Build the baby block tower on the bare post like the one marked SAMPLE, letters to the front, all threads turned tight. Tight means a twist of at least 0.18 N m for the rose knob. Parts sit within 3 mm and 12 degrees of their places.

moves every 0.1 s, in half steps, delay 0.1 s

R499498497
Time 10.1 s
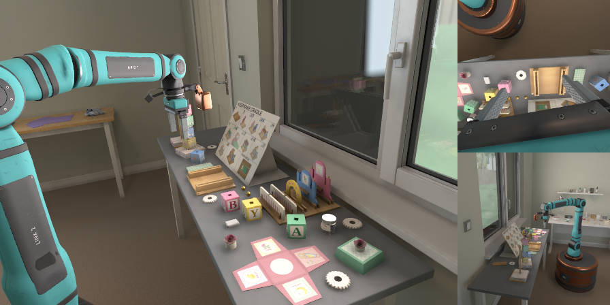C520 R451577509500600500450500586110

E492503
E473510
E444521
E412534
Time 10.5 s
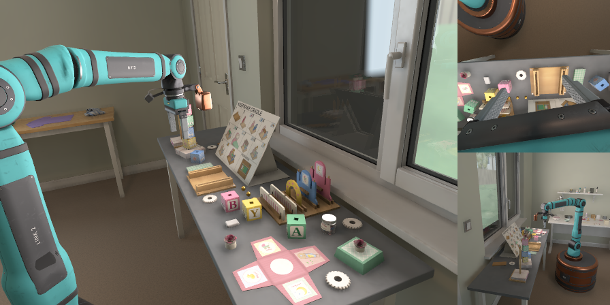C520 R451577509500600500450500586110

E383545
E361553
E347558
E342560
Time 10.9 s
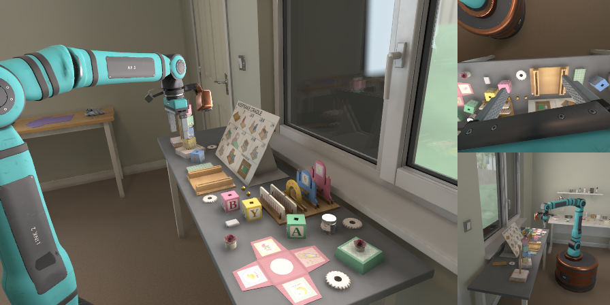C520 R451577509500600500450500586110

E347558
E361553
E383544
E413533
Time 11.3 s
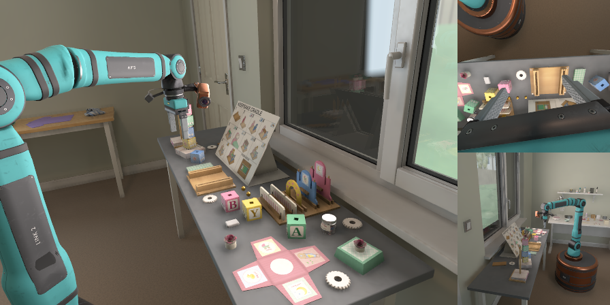C520 R451577509500600500450500586110

E447520
hold
hold
hold
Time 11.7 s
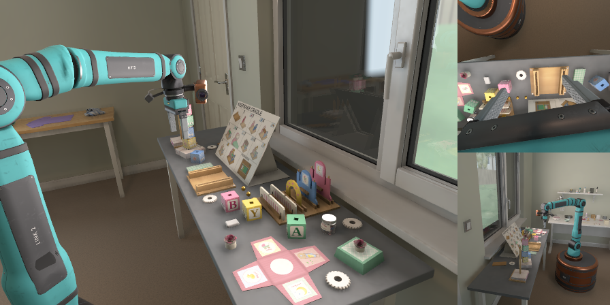C520 R451577509500600500450500586110

hold
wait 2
R508500486499506502464
R519504472498516503500
R536510452498528508500
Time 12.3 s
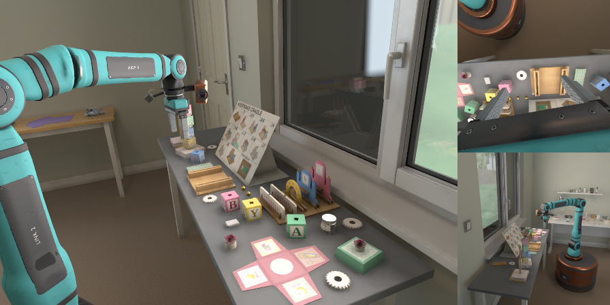C520 R451578508499600499451500587095

R549516434496538510500
R565522413496550514500
R579528397496560517500
R588532384496568519500
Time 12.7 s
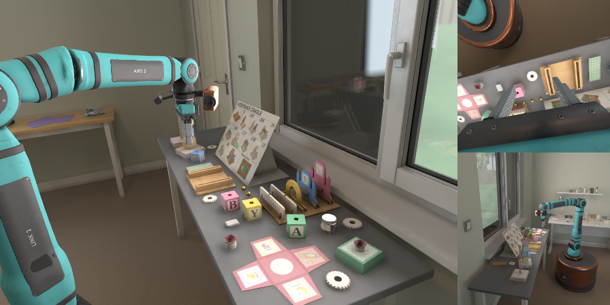C520 R460581497493600499472499596074

R594534378498572522500
R596534374499574523500
R599536374502574523500
R599536374503574521500
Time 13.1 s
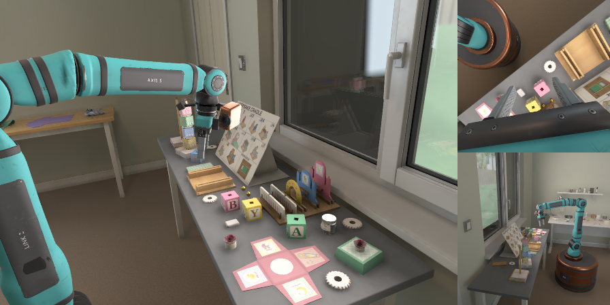C520 R475587478480598504513499599074

R598536373505574519500
R598536374508574519500
R597534375509574518500
R598536375511574516500
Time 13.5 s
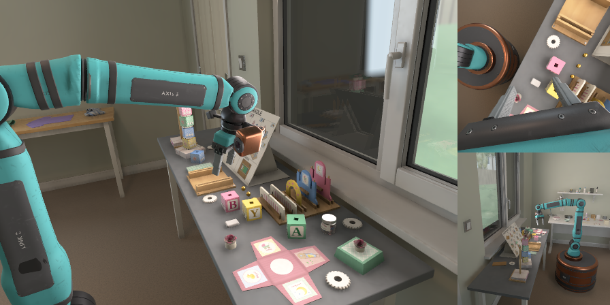C520 R492593457473595518553499585074

R600536376512574515500
R599536375516574513500
R602536374517576512500
R601536373518576511500
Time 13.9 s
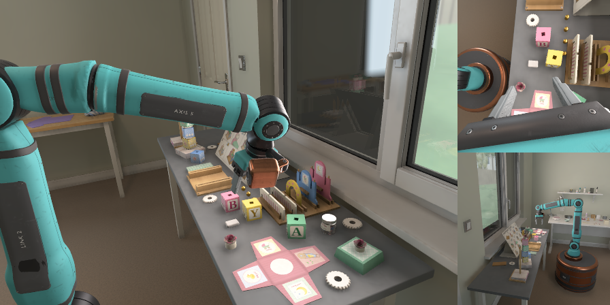C520 R508599437476590537583500556074

R603538373521576508500
R603538372522578506500
R606538372522578502500
R608540373522580500500
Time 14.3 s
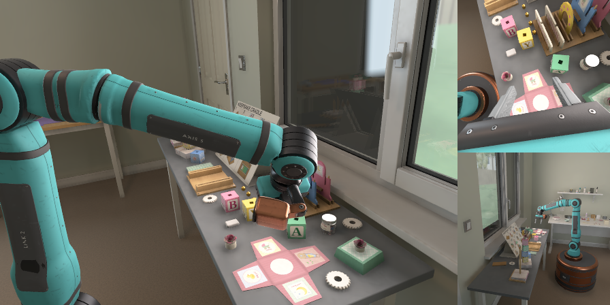C520 R525605416491583555599500515074

R610544374522578498500
R608550388520576496500
R605554403517570495500
R592560438514556493500
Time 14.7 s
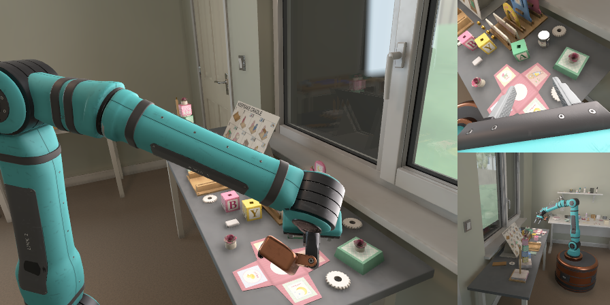C520 R543613397518575563596501472074

R579564471510542493500
R556558500506526495500
R535546517
R517526519
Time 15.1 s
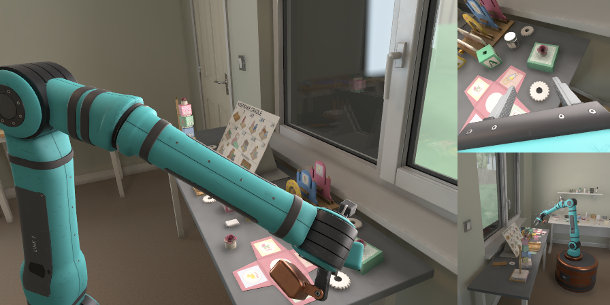C520 R555623391534571562587501451074

hold
hold
hold
hold
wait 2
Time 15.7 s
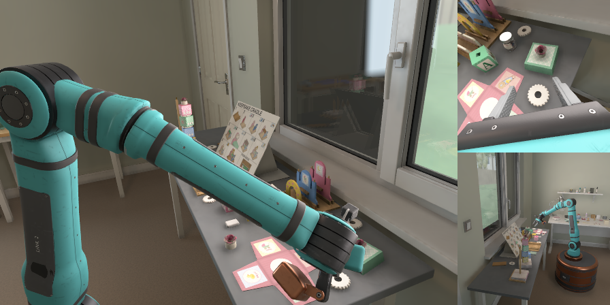C520 R557625393535570562587500450074

R496494501
hold
hold
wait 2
R499514499
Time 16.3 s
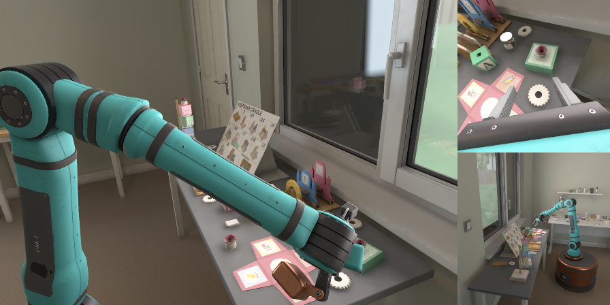C520 R557625394535570562587500450074

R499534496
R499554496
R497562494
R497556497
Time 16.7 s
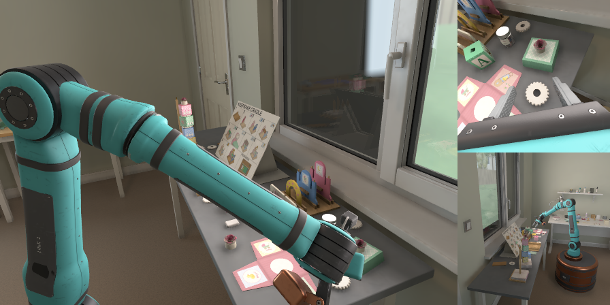C520 R557631393535570562587500450074

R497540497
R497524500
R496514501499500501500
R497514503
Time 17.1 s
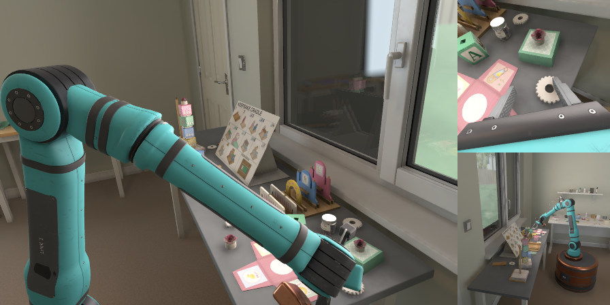C520 R557636392536570562587499450074

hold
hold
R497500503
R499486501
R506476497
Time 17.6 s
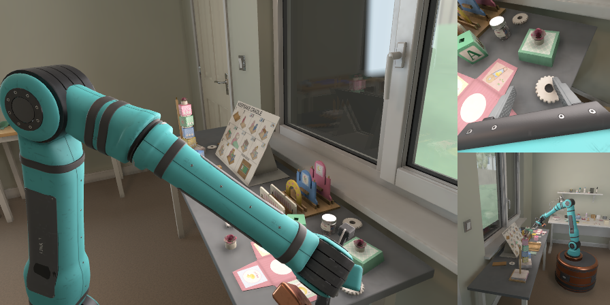C520 R557636392537570561587498450074

R514468492
R521474485
R527488479
R526508481
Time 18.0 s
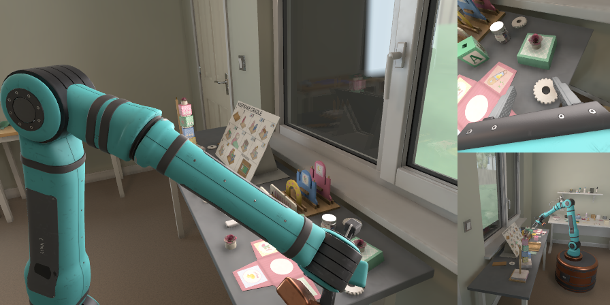C520 R559633391535571561587500450074

R519522485
R510526493
R503524497
R500516500
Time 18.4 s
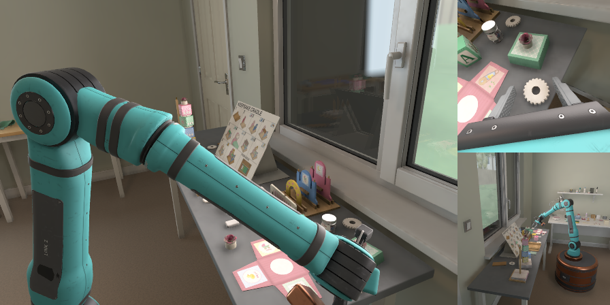C520 R563636388535571561587500450074

hold
hold
hold
R497498500500500500470
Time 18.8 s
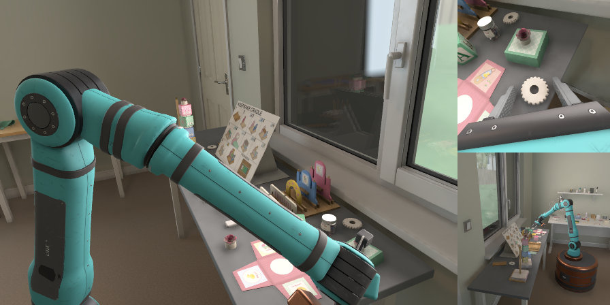C520 R563638388535571561587500450074

hold
hold
hold
R497494500
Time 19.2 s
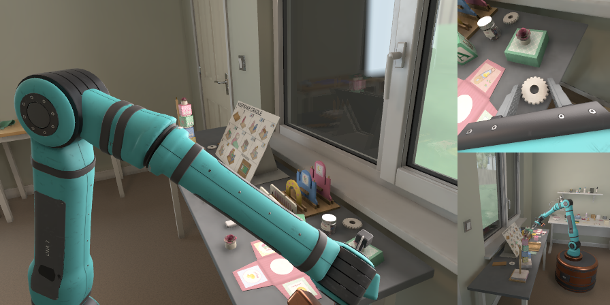C520 R563638388535571561587500450055

R497478500
R497456503500498500500
R487430510500488500500
R474414522497474500500
R456410541496454501500
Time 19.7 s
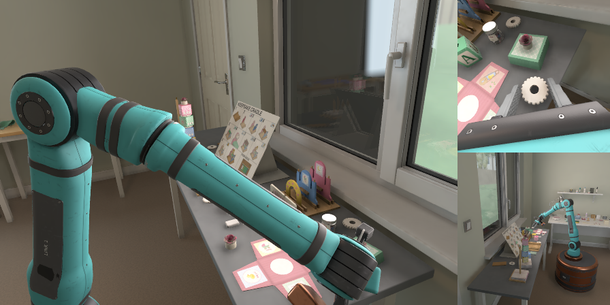C520 R563633388534571562588500452055

R440414556494436502500
R429426569494424502500
R424440575492416503500
R423450579492414502500
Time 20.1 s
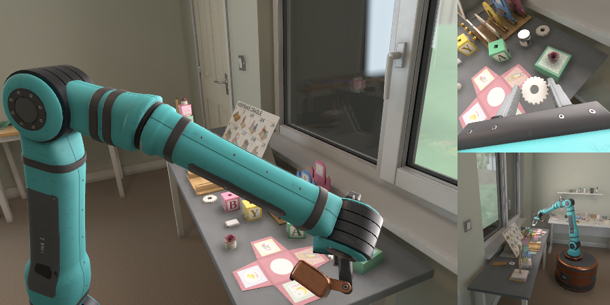C520 R554619396513573567598500481055

R424454579492412501500
R423458580491412498500
R423460580494412497500
R424460580494412496500
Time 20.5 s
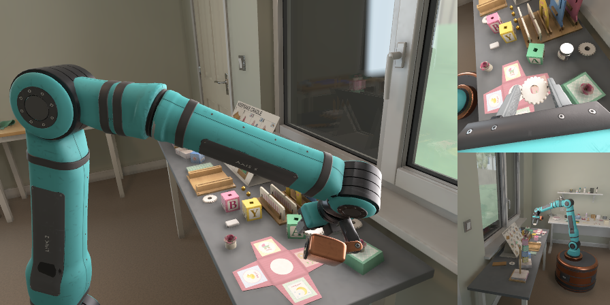C520 R542612409482577561596500529055

R424462580494412497500
R425462579493412496500
R424462579494414493500
R426460578495414493500
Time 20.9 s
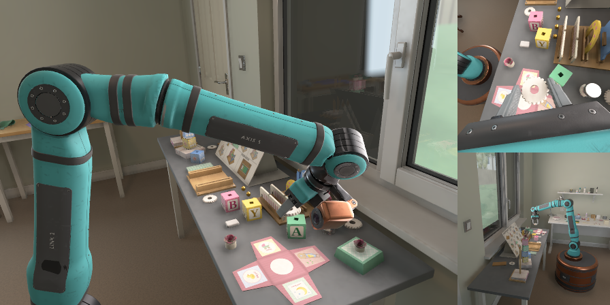C520 R530606422457580542570500572055

R427460578498414493500
R428460577498414493500
R427462577499414493500
R427462579499414491500
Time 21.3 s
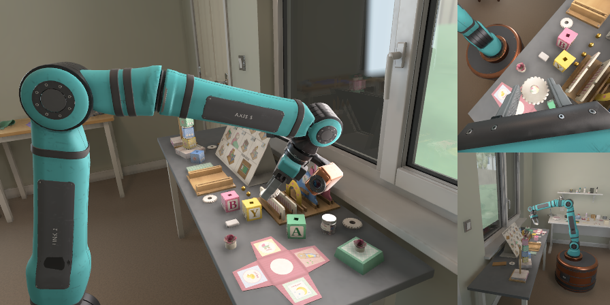C520 R519600435446583515527500596055

R427462578500414491500
R428462578502414493500
R429460579503414493500
R429460579503414494500
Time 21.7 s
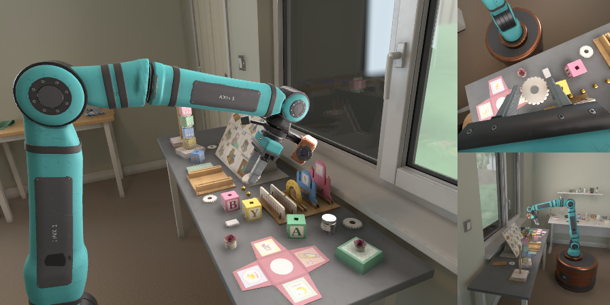C520 R507594448449585488478500597055

R430460578504416496500
R428458578503416496500
R429458578502416499500
R429458579502414501500
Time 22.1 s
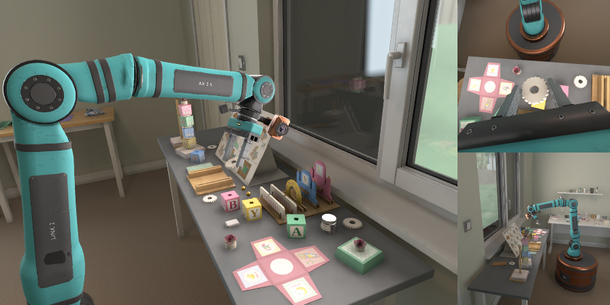C520 R496587461463587467434500575055

R428456579499414502500
R429454580499414502500
R429452581496414502500
R429450581494414502500
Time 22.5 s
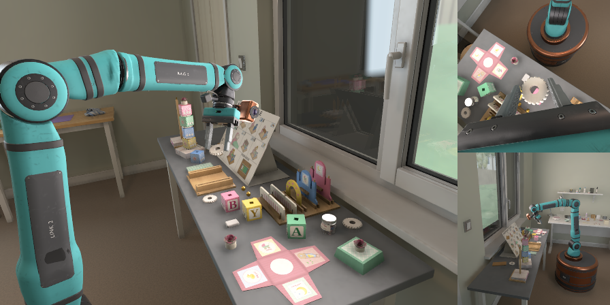C520 R484581475483587453406500534055

R429448582491416501500
R428446583489416500500
R427444583487416498500
R427442583487416496500
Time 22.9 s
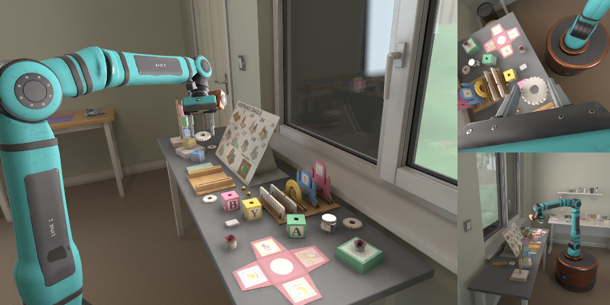C520 R473572489508584447401500485055

R425440585486416493500
R426438585487416491500
R427440586488416489500
R428440584489418489500
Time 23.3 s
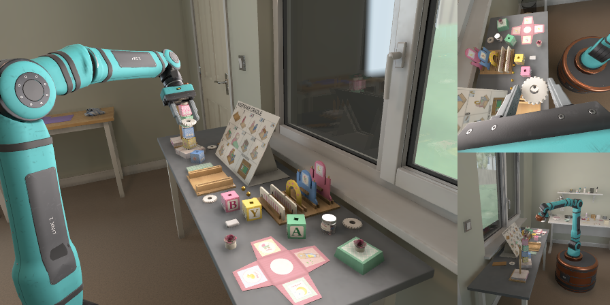C520 R460563503536579451419500441055

R433444580490422488500
R439448570494430488500
R448456558496440489500
R461466544498456491500
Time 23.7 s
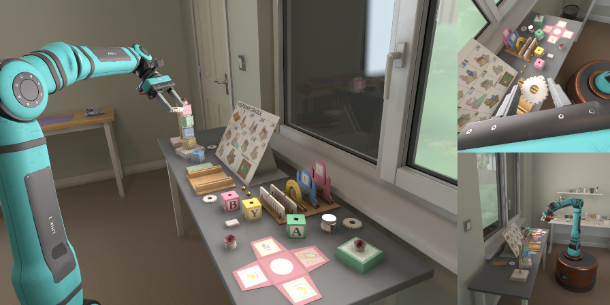C520 R449554517560574468453500411055

R473476531498468494500
R485486517
hold
hold
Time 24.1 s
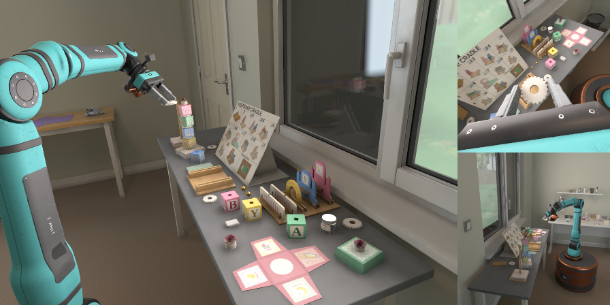C520 R444550523568571481474500404055

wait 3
R500498496
R501498493
hold
hold
R500498496
